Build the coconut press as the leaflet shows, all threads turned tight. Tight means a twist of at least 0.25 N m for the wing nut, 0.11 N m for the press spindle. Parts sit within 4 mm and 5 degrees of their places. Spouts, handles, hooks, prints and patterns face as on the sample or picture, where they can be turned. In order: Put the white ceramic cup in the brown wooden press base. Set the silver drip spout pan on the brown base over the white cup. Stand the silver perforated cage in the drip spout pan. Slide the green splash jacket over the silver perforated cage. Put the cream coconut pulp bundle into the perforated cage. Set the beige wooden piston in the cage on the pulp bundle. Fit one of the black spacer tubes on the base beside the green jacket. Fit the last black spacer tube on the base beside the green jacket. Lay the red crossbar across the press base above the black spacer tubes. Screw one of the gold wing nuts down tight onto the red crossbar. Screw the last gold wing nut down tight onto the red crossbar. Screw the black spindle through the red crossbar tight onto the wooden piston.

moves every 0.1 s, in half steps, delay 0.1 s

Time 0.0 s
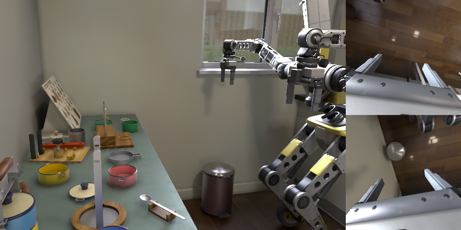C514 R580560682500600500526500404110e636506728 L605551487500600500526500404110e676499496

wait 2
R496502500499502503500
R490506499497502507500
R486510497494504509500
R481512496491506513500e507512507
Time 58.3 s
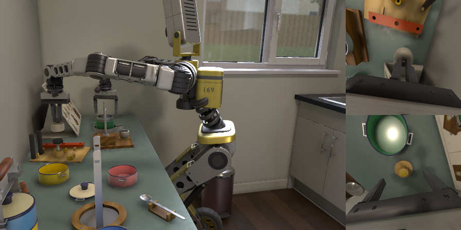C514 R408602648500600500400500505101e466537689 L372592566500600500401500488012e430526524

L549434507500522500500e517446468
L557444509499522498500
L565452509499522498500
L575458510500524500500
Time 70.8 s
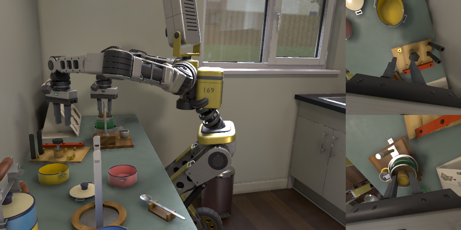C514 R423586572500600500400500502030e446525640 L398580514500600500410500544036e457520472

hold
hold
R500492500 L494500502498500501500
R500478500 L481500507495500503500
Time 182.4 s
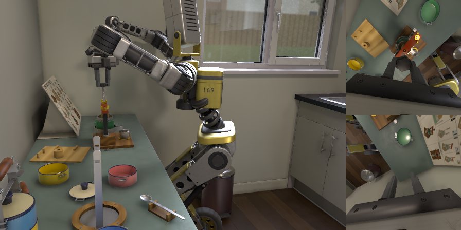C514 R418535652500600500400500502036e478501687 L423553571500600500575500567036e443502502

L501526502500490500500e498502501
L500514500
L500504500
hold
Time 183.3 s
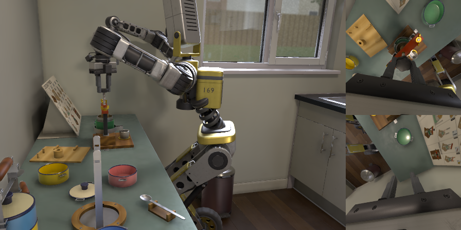C514 R418535652500600500400500502036e478501687 L423559572500600500571500571036e442503503

L500522500
L500522500
L500522500
L500514500
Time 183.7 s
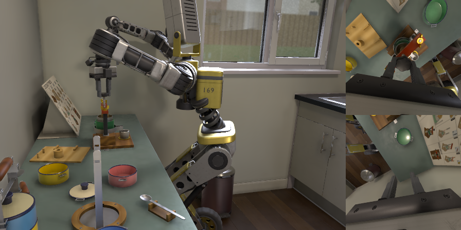C514 R418535652500600500400500502036e478501687 L423564572500600499571500571036e441505502

L500512500500498500500
hold
hold
L500508500500514500500
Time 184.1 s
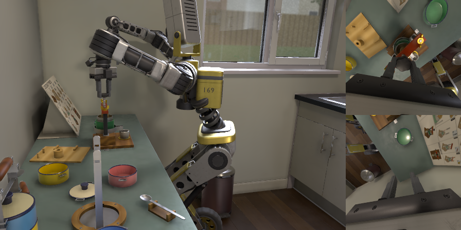C514 R419535652500600500400500502036e478501687 L423564572500600500570500571036e441506502

L500504500500526500500
L500502500500532500500
L500502500500538500500
L500502500500564500500
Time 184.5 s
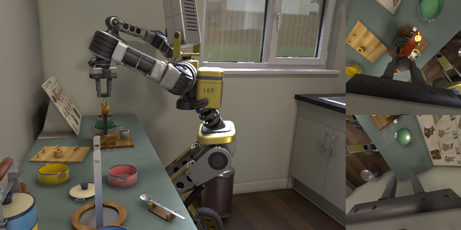C514 R418535652500600500400500502036e478501687 L423564572500600500582500557036e441507502

L500502500502590499500e495514496
L500502500502604499500
L500502500500606500500
L500502500500606500500
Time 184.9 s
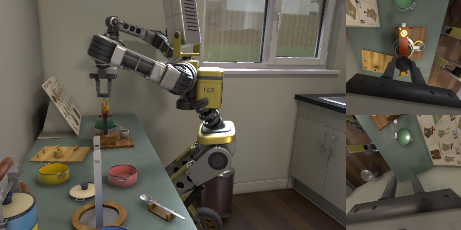C514 R418535652500600500400500502036e478501687 L423564572500600500600500493036e439510502

L500502500500606500500e494516499
L500502500499606498500
L500502500499604498500
L499502498500604500500
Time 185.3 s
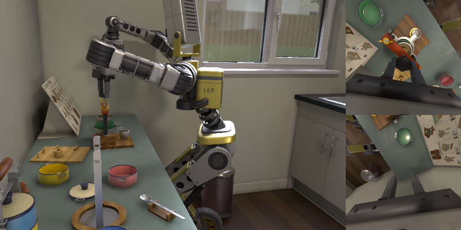C514 R418535652500600500400500502036e478501687 L423564572500600500565500424036e438514502

L499502498499606498500e496512500
L499502498499606498500
L500502500500606500500
L499502498500606500500
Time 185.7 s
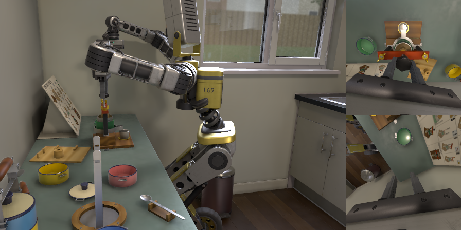C514 R418535652500600500400500502036e478501687 L423564572500600500492500400036e437517501

L499502498499606498500e496514500
L499502498500604500500
L499502498500602500500
L500502500500588500500
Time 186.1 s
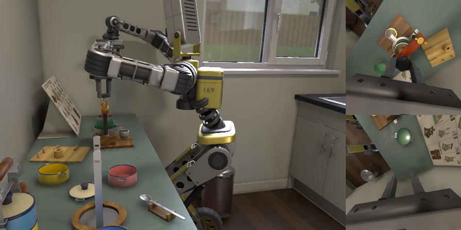C514 R418535652500600500400500502036e478501687 L423564572500600500423500436036e436521501

L500502500498568501500e498504504
L499500498498538501500
hold
L499500498500502500500
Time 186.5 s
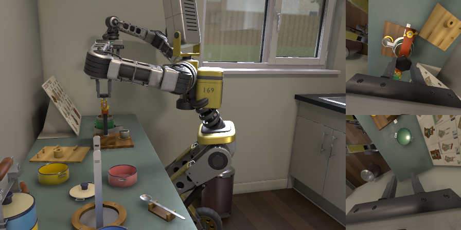C514 R418535652500600500400500502036e478501687 L423565572500600500404500472036e435522502

hold
hold
L499502498500498500516
hold
hold
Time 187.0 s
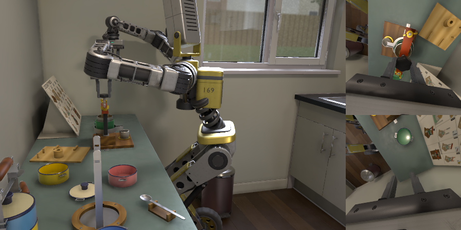C514 R418535652500600500400500502036e478501687 L423565572500600500404500473040e435522502

hold
L501498502500496500500
L501498502500472500500
L498500501498444501500
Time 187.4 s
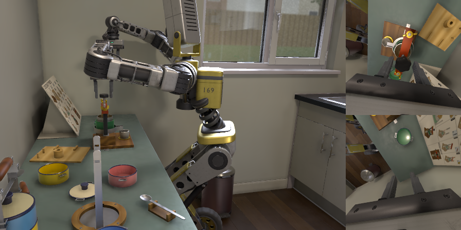C514 R418535652500600500400500502036e478501687 L423565572500600500404500471052e435522502

L500500500500418500500
L500500500500400500500e504482500
L500500500500392500500
L500500500500390500500
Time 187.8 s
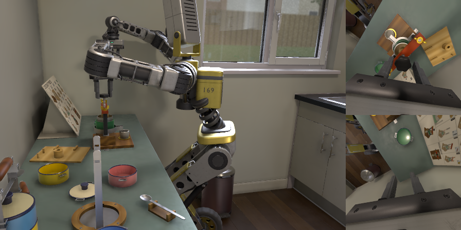C514 R418535652500600500400500502036e478501687 L423565572500600500435500424052e436520502

L500500500500390500500
L500500500500390500500e506482498
L500500500500392500500
L500500500500392500500
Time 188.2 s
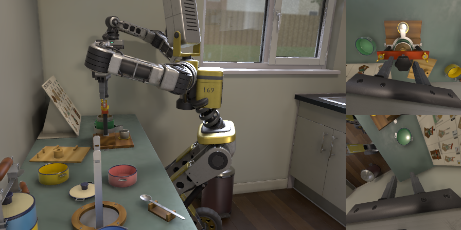C514 R418535652500600500400500502036e478501687 L423565572500600499502499400052e437517502

L500500500500390500500e507480500
L500500500500390500500
L500498500501390502500
L500500500500390500500
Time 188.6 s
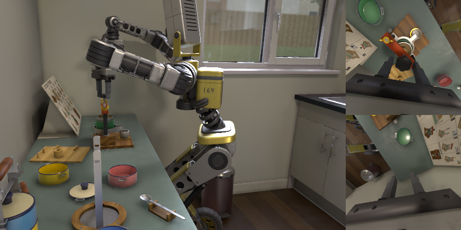C514 R418535652500600500400500502036e478501687 L423565572500600499575499433052e438513502

L500500500500390500500e507480503
L500500500500390500500
L500500500500390500500
L500500500500390500500e509478504
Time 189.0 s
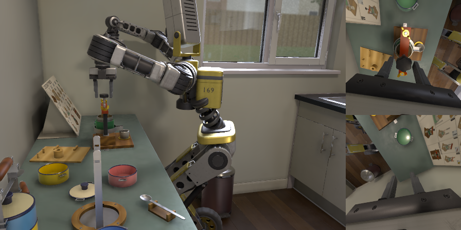C514 R418535652500600500400500502036e478501687 L423565572500600500600500510052e439509502

L500500500500390500500
L500500500500392500500
L500500500500392500500
L500498500498390501500e511474507
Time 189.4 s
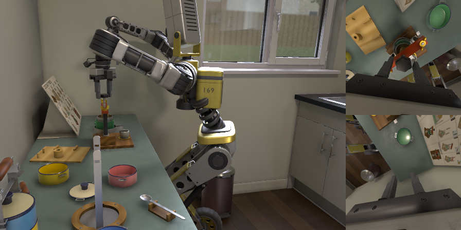C514 R418535652500600500400500502036e478501687 L423565572501600500552500586052e441505502

L500500500498390501500
L500500500500390500500
L500500500500390500500e514472508
L500500500500390500500
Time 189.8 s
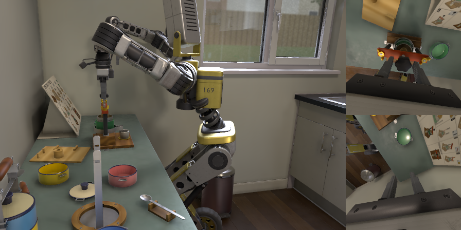C514 R418535652500600500400500502036e478501687 L423565572500600500472500596052e444500503

L500500500500392500500
L500500500500392500500
L501500502500390500500
L500500500500392500500e521468518
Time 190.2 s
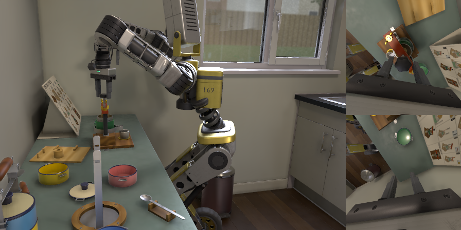C514 R418535652500600500400500502036e478501687 L423565572500600500416500554052e447494505

L500500500500408500500
L500498500500430500500e529460527
L500500500500462500500e526464526
L500498500500488500500
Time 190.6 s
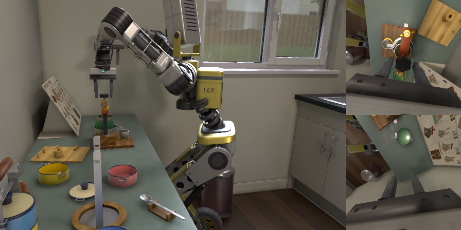C514 R418535652500600500400500502036e478501687 L423565572500600500402500478052e452487510

hold
L500500500500500500500
hold
hold
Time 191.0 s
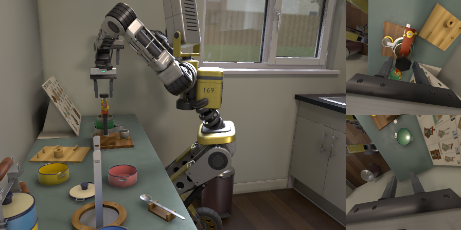C514 R418535652500600500400500502036e478501687 L423565572500600500404500472052e453485511

L500500500500500500475
hold
hold
hold
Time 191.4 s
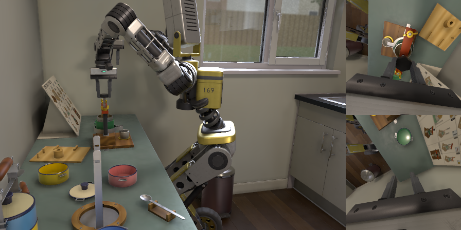C514 R418535652500600500400500502036e478501687 L423565572500600500404500472036e453485511

L499500498500506500500
L499500498500528500500
L499502498500556500500
L500502500500582500500
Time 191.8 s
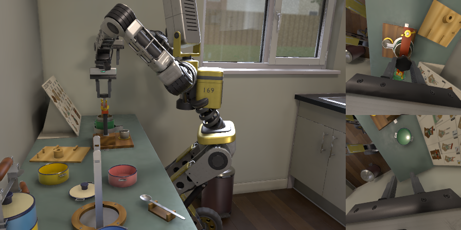C514 R418535652500600500400500502036e478501687 L423565572500600500401500487036e453485511

L500502500500600500500
L500502500500608500500
L499502498500610500500
L499502498500610500500e484526486
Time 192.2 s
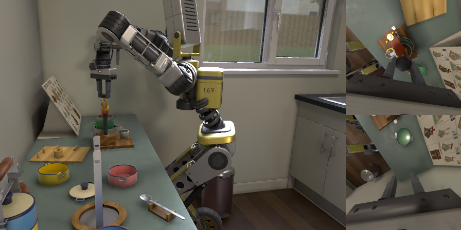C514 R418535652500600500400500502036e478501687 L423565572500600500418500558036e449491507

L499502498500608500500
L500502500500608500500
L500502500500610500500
L500502500500610500500e487524494
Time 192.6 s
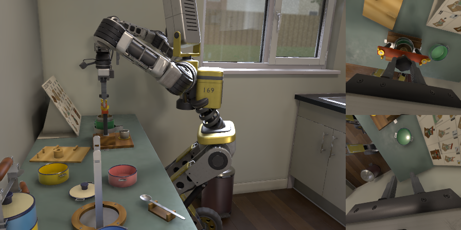C514 R418535652500600500400500502036e478501687 L423565572500600500487500599036e445497504

L500502500500610500500
L500502500500610500500
L500502500500610500500
L500502500500610500500e491520496
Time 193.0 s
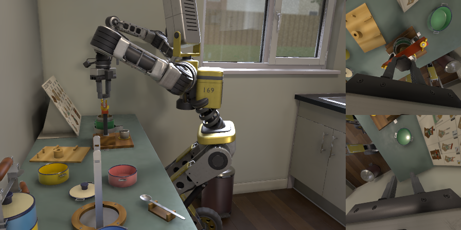C514 R418535652500600500400500502036e478501687 L423565572500600500564500577036e442503503

L500502500500610500500
L500502500500610500500
L500502500499610498500e492518498
L500502500500610500500
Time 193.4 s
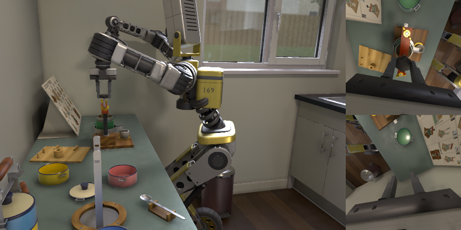C514 R418535652500600500400500502036e478501687 L423565572500600500600500504036e440508502

L500502500500610500500
L500502500499608498500
L500502500500608500500e496514500
L500502500500610500500
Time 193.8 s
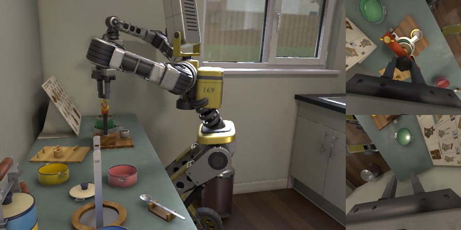C514 R418535652500600500400500502036e478501687 L423565572500600500571500430036e438512501

L500502500499610498500
L500502500500610500500
L500502500500610500500e494516499
L500502500500610500500
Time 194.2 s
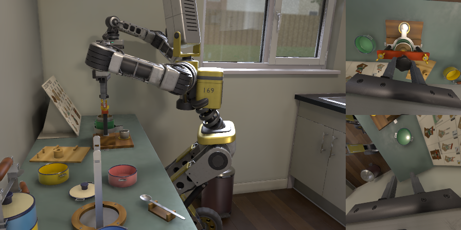C514 R418535652500600500400500502036e478501687 L423565572500600500497500400036e437516501

L500502500500610500500
L500502500500610500500e497512502
L500502500500606500500
L500502500500592500500
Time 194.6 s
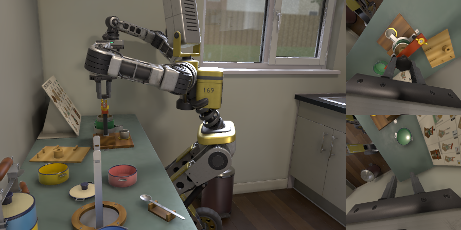C514 R418535652500600500400500502036e478501687 L423566572500600500424500435036e436519501

L500502500500572500500
L500502500500540500500
hold
hold
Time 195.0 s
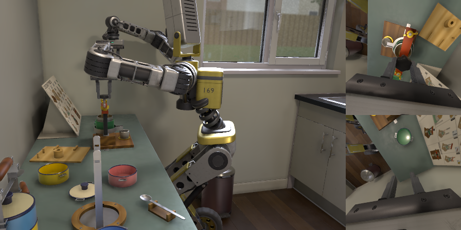C514 R418535652500600500400500502036e478501687 L423566572500600500404500472036e435522502

L499500498500500500516
hold
hold
L501500502
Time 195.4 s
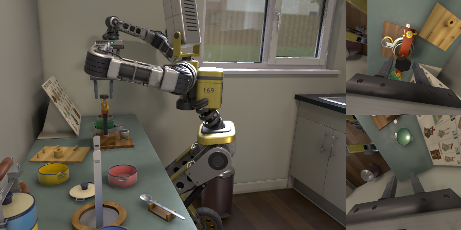C514 R418535652500600500400500502036e478501687 L423566572500600500404500473052e435522501

L501500502500494500500
L500500500500472500500
L500500500500446500500e503486501
L500500500500418500500
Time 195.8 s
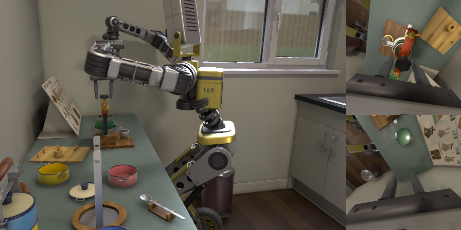C514 R418535652500600500400500502036e478501687 L423566572500600500409500459052e435522502

L500500500500400500500
L500500500500392500500
L500500500500390500500e506482501
L500500500500390500500
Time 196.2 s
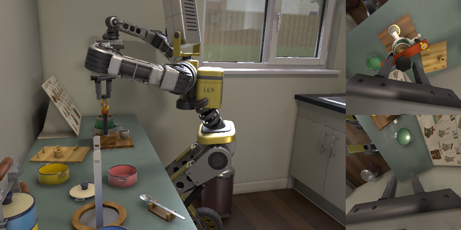C514 R418535652500600500400500502036e478501687 L423566572500600500452500412052e436519501

L500500500500390500500
L500500500500390500500e506482501
L500500500500390500500
L500500500500390500500
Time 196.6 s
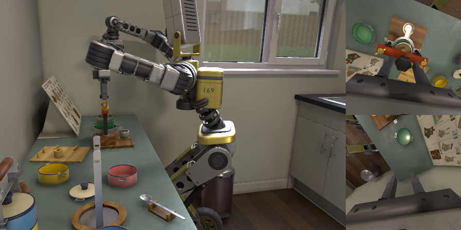C514 R418535652500600500400500502036e478501687 L423566572500600500532500405052e437515501

L500500500500390500500e507480500
L500500500500390500500
L500500500500392500500
L500500500500392500500
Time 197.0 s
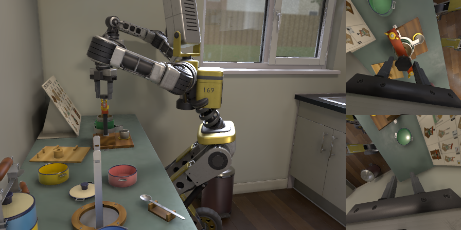C514 R418535652500600500400500502036e478501687 L423566572500600500595500469052e439511502

L500500500500390500500e509476504
L500500500500390500500
L500498500500390500500
L500500500500390500500
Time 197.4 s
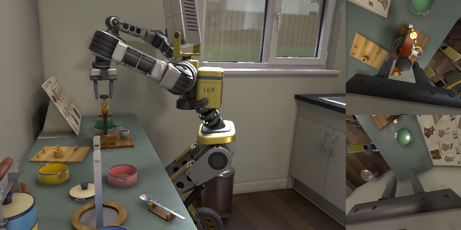C514 R418535652500600500400500502036e478501687 L423566572501600500592500539052e441506502

L500500500498390501500e511474507
L500500500498390501500
L500500500500390500500
L500500500500390500500
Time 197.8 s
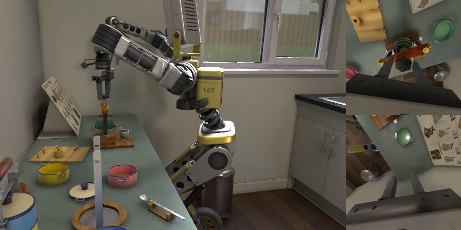C514 R418535652500600500400500502036e478501687 L423566572500600500523500597052e443502503

L500500500500392500500e515472509
L500498500500392500500
L500500500500390500500
L500500500500390500500
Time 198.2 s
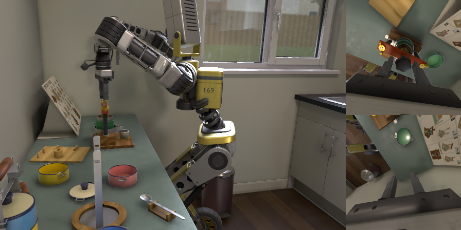C514 R418535652500600500400500502036e478501687 L423566572500600500453500588052e446496505

L500500500498390501500
L500500500498390501500e519466519
L500500500500394500500
L500500500500410500500
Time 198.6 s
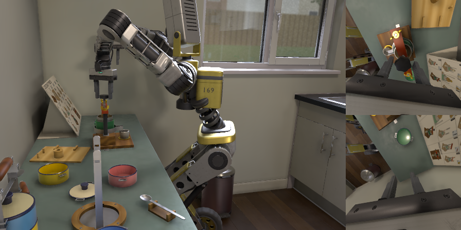C514 R418535652500600500400500502036e478501687 L423566572500600500401500515052e449490508

L500500500500430500500e519474519
L500498500500460500500
hold
hold
